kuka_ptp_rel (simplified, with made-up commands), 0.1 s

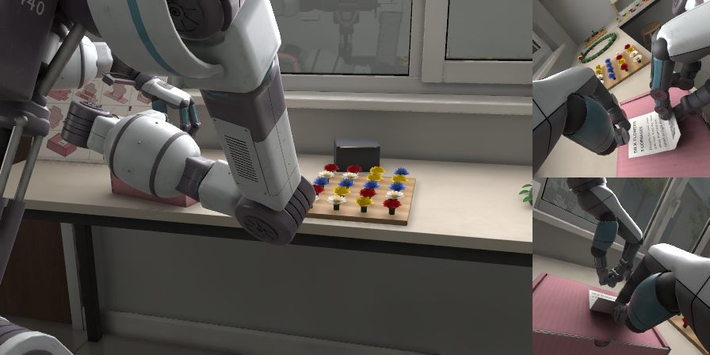R joints 65 -2 -82 105 -38 -111 87, 585 250 859, 58 -2 -81, 76 -32 56, 0, tips 22 50 152, 26 65 154, 9 56 78. L joints 82 64 -63 100 113 -57 -59, 670 259 871, 3 -17 -99, -17 97 -17, 0, tips 21 -49 152, 29 -64 154, 6 -63 154. Torso joints 433. Base. Camera -542 -617 1199, 85 45 -28, 46 -89 -2

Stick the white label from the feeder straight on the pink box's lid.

R: GRIP(0.5)
R: SET_thumb({thumb_x 0.0, thumb_y -1.0, thumb_z 1.0})
R: SET_index({index_x -0.2, index_y 1.9, index_z 1.0})
L: PTP_REL {A1 -0.62, A2 -0.14, A3 -0.14, A4 0.10, A5 -0.34, A6 0.60, A7 -0.16}
